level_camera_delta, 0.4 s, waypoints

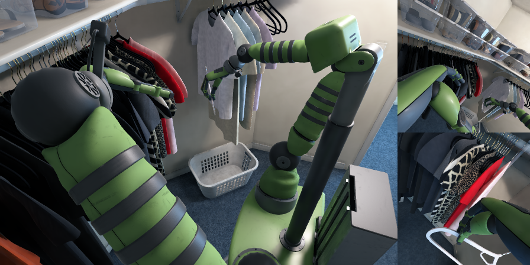R 27 645 984, -17 99 2, -98 -17 9, 1, tips 14 31 146, 23 46 143, 6 49 144. L -128 247 430, 47 53 70, 84 -2 -55, 118, tips 15 27 141, 23 -110 144, 6 -110 144. Camera 1948, -3 66 75, 100 5 0

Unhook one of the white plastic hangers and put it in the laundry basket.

R490625520502505498499t502522498i497489494m500491495 L500609500500500500500
